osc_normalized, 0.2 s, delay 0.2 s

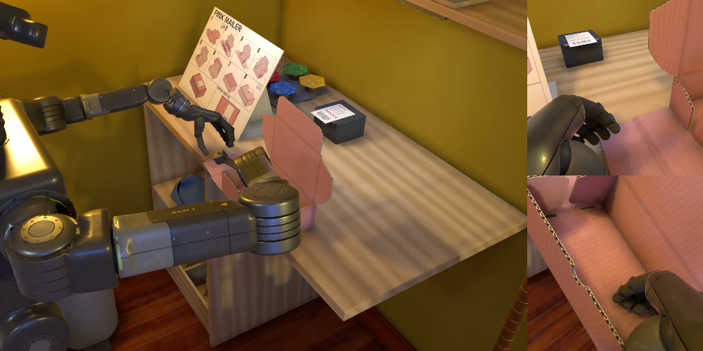R 517 -12 926, -18 -3 -98, 92 36 -18, 80, tips 15 -1 124, 21 94 126, 4 94 125, -13 95 122, -28 96 107. L 576 299 951, 4 -56 -83, -99 11 -12, 60, tips 15 -9 125, 21 -84 126, 4 -84 126, -12 -85 122, -27 -87 109. Base. Camera -66 -849 1797, 47 67 -58, 83 -55 4

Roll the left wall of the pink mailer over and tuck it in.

[0.002, 0.000, -0.001, 0.000, 0.000, 0.000, -0.76, 0.000, 0.000, 0.000, 0.000, 0.000, 0.000, 0.000, 0.000, 0.000, 0.000, 0.000, 0.000, 0.000, 0.000, 0.000, 0.112, -0.046, -0.014, 0.205, 0.052, -0.046, -0.25, 0.000, 0.000, 0.000, 0.000, 0.000, 0.000, 0.000, 0.000, 0.000, 0.000, 0.000, 0.000, 0.000, 0.000, 0.000, 0.000, 0.000, 0.000]
